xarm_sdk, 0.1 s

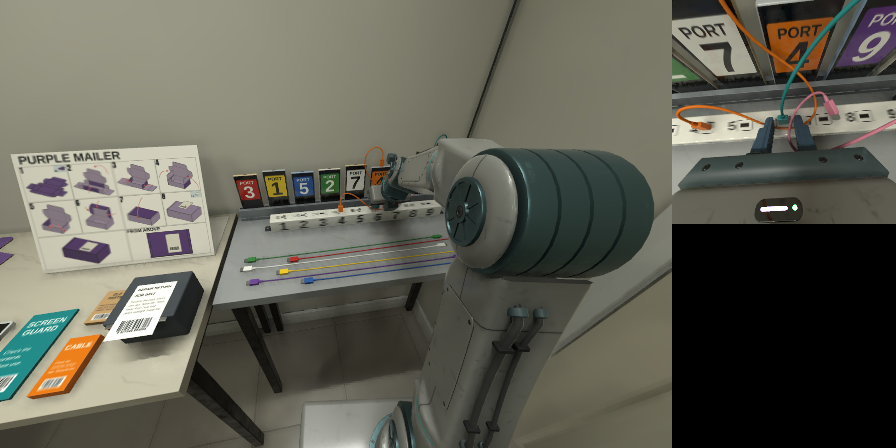R 623 -14 64, 64 8 -76, 13 -99 0, 28. Head -2 38. Camera 10 147 464, 79 -3 -61, -3 -100 0
arm.set_servo_cartesian([623.4, -14.0, 63.9, -180.0, -40.1, 7.5])
arm.set_gripper_position(216)
head.move(-1.9, 37.8)

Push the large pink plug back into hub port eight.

arm.set_servo_cartesian([607.3, -16.4, 68.8, -180.0, -40.1, 7.5])
